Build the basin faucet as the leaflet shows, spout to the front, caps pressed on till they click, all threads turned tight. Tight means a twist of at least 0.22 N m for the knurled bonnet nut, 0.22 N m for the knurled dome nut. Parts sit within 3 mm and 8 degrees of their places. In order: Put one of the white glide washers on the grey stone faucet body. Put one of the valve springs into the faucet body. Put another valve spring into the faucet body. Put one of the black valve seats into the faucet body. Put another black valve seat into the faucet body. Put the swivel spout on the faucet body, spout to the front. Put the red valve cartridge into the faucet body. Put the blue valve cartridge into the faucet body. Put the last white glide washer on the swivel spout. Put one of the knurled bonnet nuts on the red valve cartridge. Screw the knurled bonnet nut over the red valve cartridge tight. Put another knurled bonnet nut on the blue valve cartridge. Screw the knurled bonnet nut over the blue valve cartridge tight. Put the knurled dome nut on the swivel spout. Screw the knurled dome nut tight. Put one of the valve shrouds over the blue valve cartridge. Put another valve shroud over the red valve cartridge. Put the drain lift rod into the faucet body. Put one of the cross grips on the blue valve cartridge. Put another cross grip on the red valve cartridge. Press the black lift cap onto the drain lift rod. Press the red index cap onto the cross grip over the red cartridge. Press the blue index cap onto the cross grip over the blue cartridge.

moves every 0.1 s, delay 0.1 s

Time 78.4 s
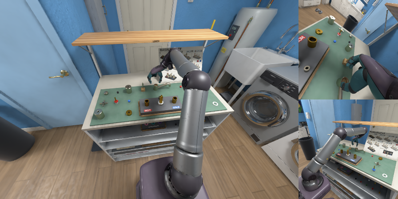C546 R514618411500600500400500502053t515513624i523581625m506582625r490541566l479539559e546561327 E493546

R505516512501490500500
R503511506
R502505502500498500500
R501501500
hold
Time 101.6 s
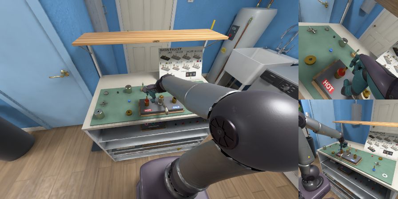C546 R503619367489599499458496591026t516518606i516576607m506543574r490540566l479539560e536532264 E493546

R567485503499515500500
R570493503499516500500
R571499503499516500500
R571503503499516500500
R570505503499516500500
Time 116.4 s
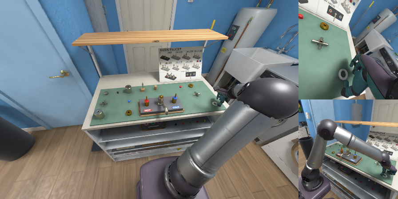C546 R628638374500600500538500592030t516516607i516578608m506543574r490540566l479539560e569543289 E493546

hold
hold
R499499499
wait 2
R497504500
R496510500
R496515501
R498516500
R499514499
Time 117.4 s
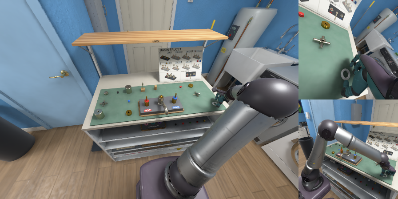C546 R627641374500600500538500592030t516516607i516578608m506543574r490540566l479539560e570544290 E493546

R499511499
R499507499
hold
hold
Rt501505499i501495500
hold
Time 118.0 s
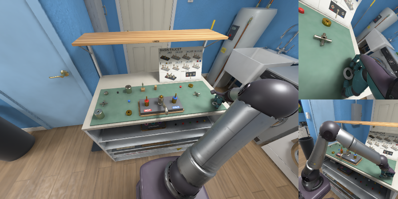C546 R627645374500600500538500592029t516516607i516578608m506543574r490540566l479539560e572545291 E493546

Rt501505500
Rt500503500i500495500
Rt500502500
Ri500495501
Rt500498500i500499500
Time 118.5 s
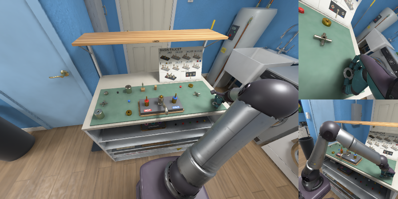C546 R627645374500600500538500592020t516522606i517571607m506543574r490540566l479539560e572545291 E493546

Rt500501499i500498499m500500498r500501498l500501498
R500500499t500502499m500500497r500500497l501500497
R500496499t500504499i500497499m500500497l501500497
R499491499i500496500m500500497r500500497l501500497
R497483499m500500497r500500497
R493476499m500500497r500500497l500500498
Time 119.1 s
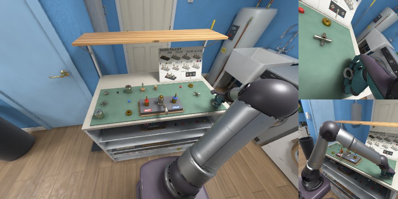C546 R627644374500600500538500592020t517522606i517570607m506544570r490540562l479539556e572545291 E493546

R484469499500499500500t500503499m500500497r500501497l500500498
R473463498500498500500
R459461497500497500500t500501500i501496499m500501498l500501499
R448461496500496500500i500497499m500501500r499501500
R440465496500496500500m500500501r499501501l500501501
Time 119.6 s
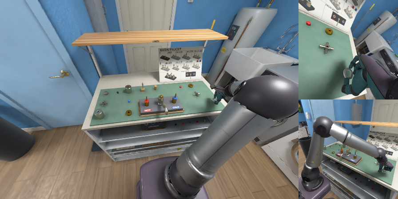C546 R619632374500600500536500593019t517522607i517570608m506544566r491541558l479540553e563540287 E493546

R437469496500495500500
R435474495500495500500r500500501
R434477495500495500500t500502499i501496498
R432480495500495501500t500503499i501495498
R432482496499495501500t500504499m500500499r500500499l500500499
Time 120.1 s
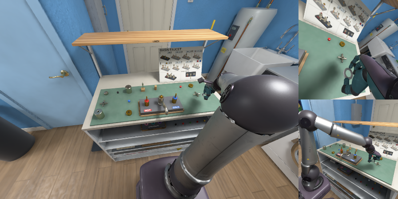C546 R594620373500600500530500595020t517522607i517570608m506544567r490541560l478541554e546533276 E493546

R431485496499495501500m500500498r500501498
R431487496499495500500l500500498
R431489495500495500500
R431491495500495500500m500501499
R431494495500495501500
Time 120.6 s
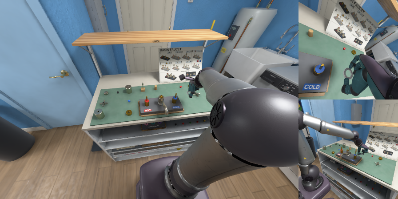C546 R566613372500600500524500597020t517522607i517570608m506544565r490542558l478541553e536532265 E493546

R430496496500495500500
R430499496500495500500
R432501496500495500500
R438505496500495501500
R447508496500496501500
